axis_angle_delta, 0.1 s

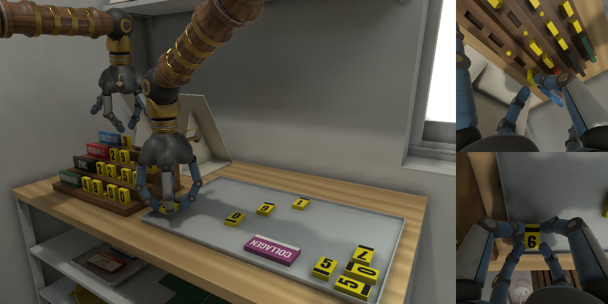R 603 -12 38, 1 1 -100, -89 -45 -1, 43, tips 0 -31 178, 32 1 178, 1 32 178, -32 -1 178. L 767 215 187, 11 11 -99, -97 21 -9, 18, tips 0 19 179, 141 0 162, 0 -18 179, -143 0 160. Base. Camera -33 -386 377, 91 32 -28, 32 -95 -2

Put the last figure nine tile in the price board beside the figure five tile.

right position: -0.4 -0.5 2.6; rotation: 0.97 -0.16 -0.19 5.4; gripper: 2.8; thumb: 0.0 0.4 -0.2; index: -0.7 -0.3 -0.3; middle: -0.1 -0.5 -0.2; ring: 0.5 0.2 -0.2
left position: -2.2 -2.6 1.7; rotation: -0.59 -0.20 0.78 11.5; gripper: 2.0; thumb: 0.0 0.1 0.0; index: 0.5 0.0 -0.4; middle: 0.0 -0.1 0.0; ring: -0.4 0.0 -0.4
base: 0.0 0.0 0.0
